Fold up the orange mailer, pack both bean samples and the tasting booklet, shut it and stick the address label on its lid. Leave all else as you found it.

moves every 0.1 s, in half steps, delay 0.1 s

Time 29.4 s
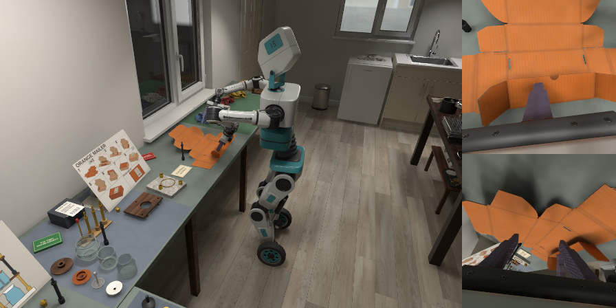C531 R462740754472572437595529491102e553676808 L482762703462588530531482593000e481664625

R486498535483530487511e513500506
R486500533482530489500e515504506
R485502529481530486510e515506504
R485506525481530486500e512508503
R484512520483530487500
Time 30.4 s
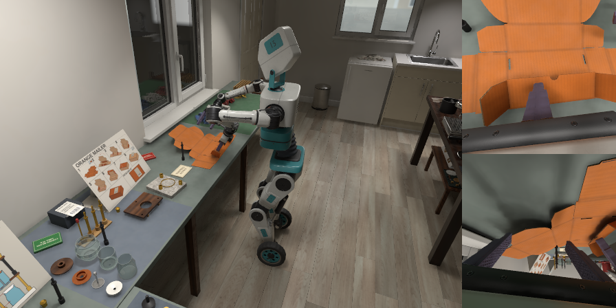C531 R452749763452560436575491435124e556682808 L481763703462588530531482593000e481664625

R466550461495512496486
R482512468499504504500
R501476482502500513461
R512466489503496518500
R513474483502490515460
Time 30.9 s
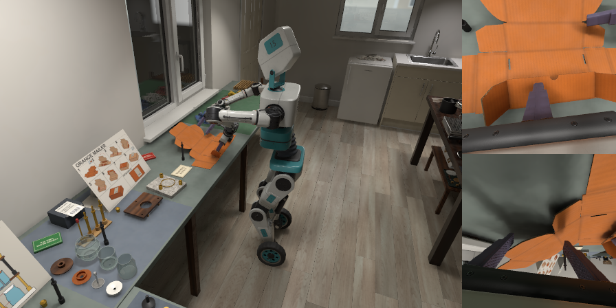C531 R448753756444555438570492429104e554688805 L481763703462588529531482593000e481664625

R517484478500486513467
R522488473500484513480
R531488472500482508500
R538486469499480502490
R537488465500476500500e497486503
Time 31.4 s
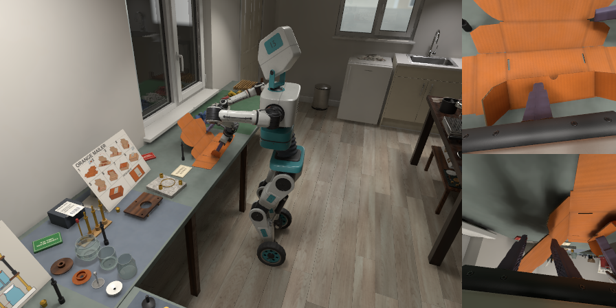C531 R456747749448550430580500440046e560688808 L482763703462588529531482593000e481664625

R537494459500472500484e492494498
R534502456501470498500e482504491
R533512458501468498485e475506486
R526520460498474499500e475512485
R520522468499482498485e483514487
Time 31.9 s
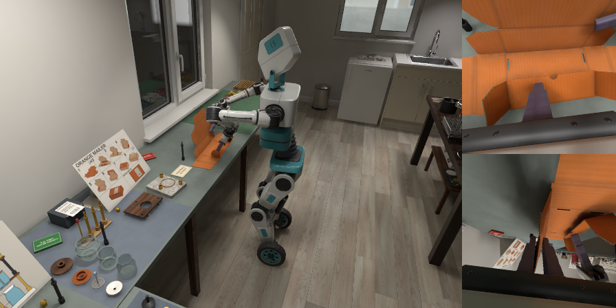C531 R464748740466550421592500461015e557688807 L482763703462588529531483594000e481664625

R512518479499490496500
R504516487498496491500
R499518489
hold
hold
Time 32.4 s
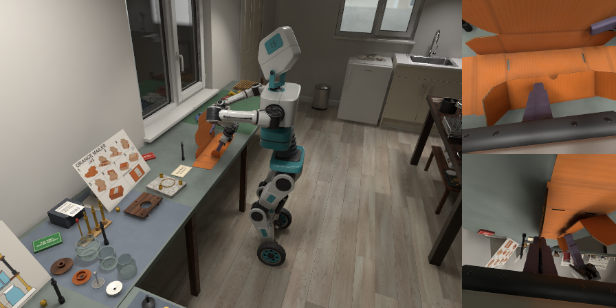C531 R465749738472550418594497466003e554689805 L482763702462588529531483594000e481664625

hold
R501518488
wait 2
R504522493504496495500 L496506499
R505524497508494494500 L490492497
L500474494499498496500
L521462492498500493500
R508524500 L544466486495502488500
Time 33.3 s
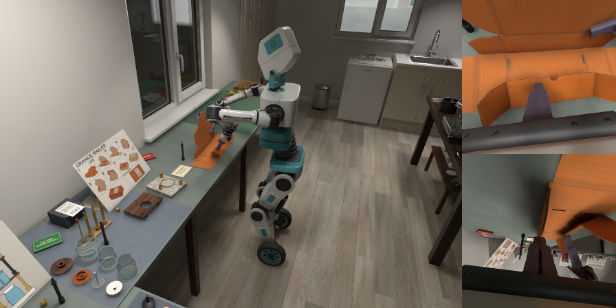C531 R465749738474550417595497468003e553689804 L482759701464589528530483594000e482659623

L555476483495504482500
L558494479493504479500e504482495
L556508481496502478500
L538516476507498477500
L521518471519492476500
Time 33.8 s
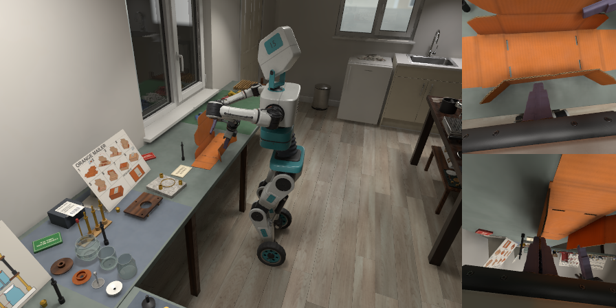C531 R465749738474550417595497468003e553689804 L496755697479595525529482594000e482655620

L514516467525488478500
L512514466527486479500
L509516467526486476500
L508518467526488476500e542540398
L497522453525488478500e561550389
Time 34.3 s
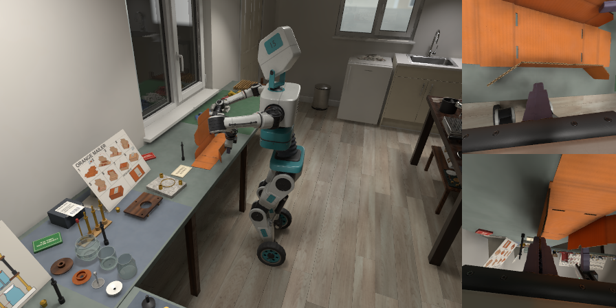C531 R465749738474550417595497468003e553689804 L500760687496588547511454588000e490667588

L483528437523488479500e575542386
L460520436516492488500e563516418
L443508446e544502450
L437496465e521498479
L443494481e502496499
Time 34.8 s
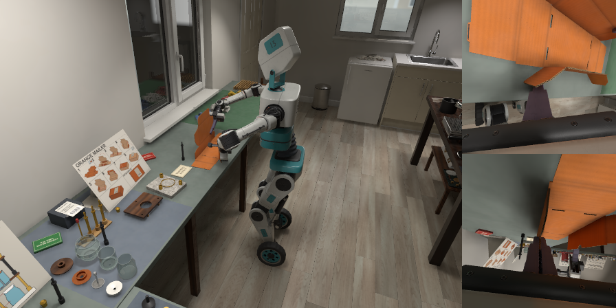C531 R465749738474550417595497468003e553689804 L491764672502581559499441581000e505672569

L446490499499502498500e491498508
L449488510497504495500e479500523
L453486524496506493500e466496538
L456484537495508488500
L468486547496510486500
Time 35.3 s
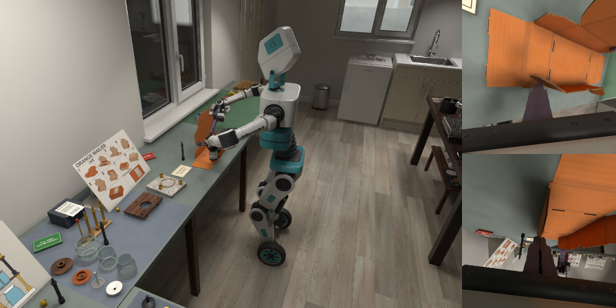C531 R465749738474550417595497468003e553689804 L479761673507582557499442582000e500672573

R506524500 L481488553496510486500
L494496550495510488500
L503502549497508489500
L514508546
L526512541501500498500
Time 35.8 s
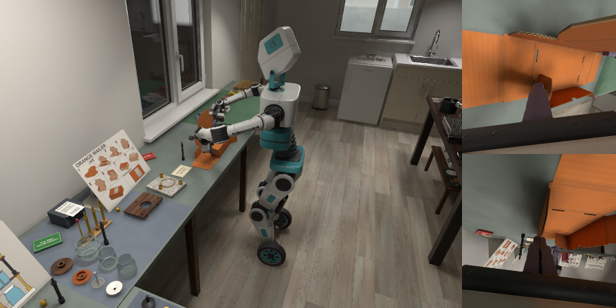C531 R465749738474550418595497468003e553689804 L475759686523582552500446584000e490674589

L532510532500500500500
L533508524
L527504514
L523502507
hold
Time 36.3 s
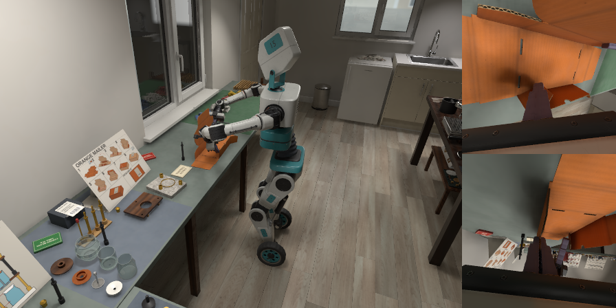C531 R465749738474550418595497468003e553689804 L483760694524582552500446584000e487674594

L500502500
L481500493
L463498483e501498498
L456496471
L460492459
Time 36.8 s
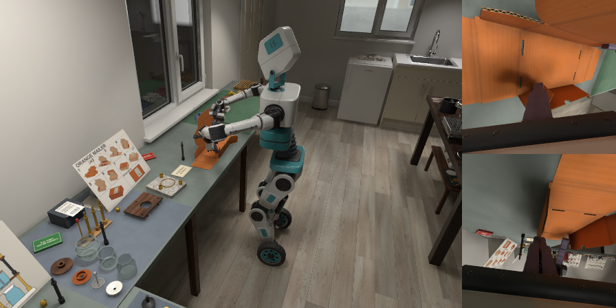C531 R465749738474550418595497468003e553689804 L479760692524582552500446584000e488674593

L473494449502494507500
L487496450505490512500
L496498470504494509500
hold
hold
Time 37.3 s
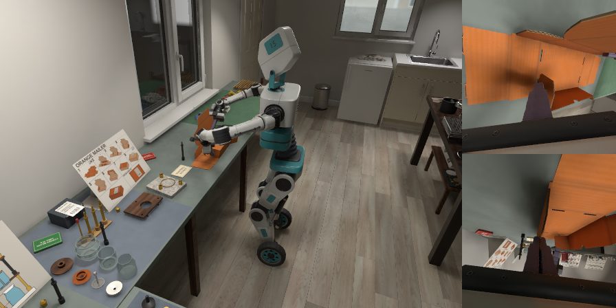C531 R465749738474550418595497468003e553689804 L474759681517582555499444583000e493673583

hold
hold
hold
L478494483500486508500
L458488465499474516500
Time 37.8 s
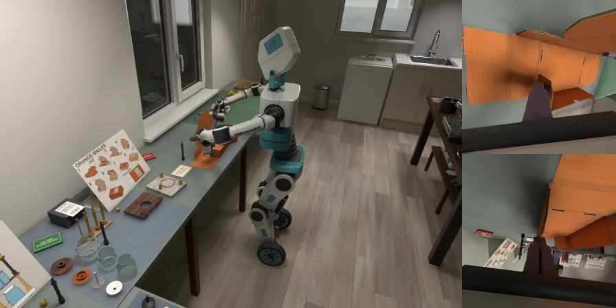C531 R465749738474550418595497468003e553689804 L474759681517582555500444583000e493673583

L454484457501472519500
L450484463501472519500
L441482473499476516500e516478480
L430482482500482513500e503484497
L416482494e487492517
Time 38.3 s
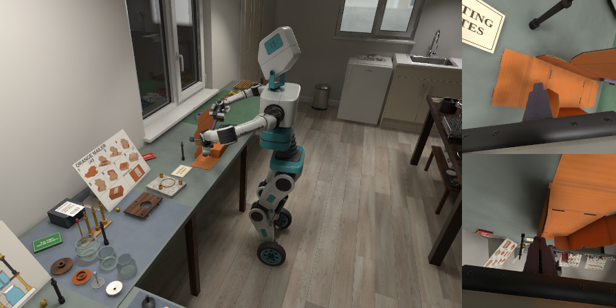C531 R465749738474550418595497468003e553689804 L459753671487582556488443581000e500666574

L410482509e473500534
L417486520499496498500e469508541
L433492524499490496500e471506544
L458502521503480490500e480498532
L480508519503470488500e488492521
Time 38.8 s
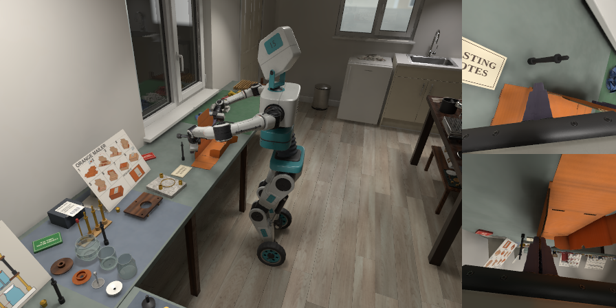C531 R465749738474550418595497468003e553689804 L439750675484582555481443580000e492667584

L492514521502468486500e487492523
L498516522503468484500
L498518522504468485500
L500516523504468487500
L498516522502468486500
